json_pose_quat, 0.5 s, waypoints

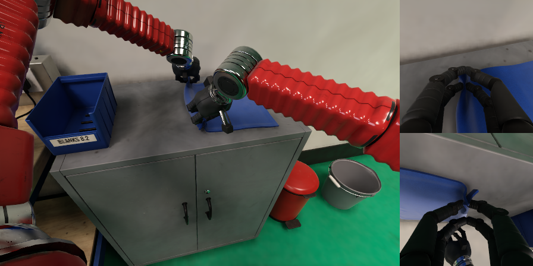R 515 294 955, 31 53 -79, -86 50 0, 1, tips 18 -9 145, 18 8 144, -18 5 143, -18 -5 143. L 705 469 956, 64 34 -69, 48 -88 2, 0, tips 18 3 147, 18 -6 148, -18 -12 147, -18 5 148. Camera 120 46 1293, 63 40 -66, 54 -84 0
{"right": {"position": [0.515, 0.294, 0.955], "rotation": [0.283, -0.471, 0.820, 0.163], "gripper": 0.001, "thumb": [0.018, -0.009, 0.145], "index": [0.018, 0.008, 0.144], "middle": [-0.018, 0.005, 0.143], "ring": [-0.018, -0.005, 0.143]}, "left": {"position": [0.705, 0.469, 0.956], "rotation": [0.088, -0.888, -0.233, -0.386], "gripper": 0.000, "thumb": [0.018, 0.003, 0.147], "index": [0.018, -0.006, 0.148], "middle": [-0.018, -0.012, 0.147], "ring": [-0.018, 0.005, 0.148]}}

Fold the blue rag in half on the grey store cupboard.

{"right": {"position": [0.520, 0.289, 0.965], "gripper": 0.000, "thumb": [0.019, 0.013, 0.133], "index": [0.018, -0.022, 0.125], "middle": [-0.018, -0.022, 0.126], "ring": [-0.018, 0.022, 0.126]}, "left": {"position": [0.711, 0.464, 0.966], "rotation": [0.077, -0.889, -0.231, -0.388], "thumb": [0.018, -0.025, 0.129], "index": [0.018, 0.034, 0.118], "middle": [-0.018, 0.027, 0.121], "ring": [-0.018, -0.034, 0.119]}}
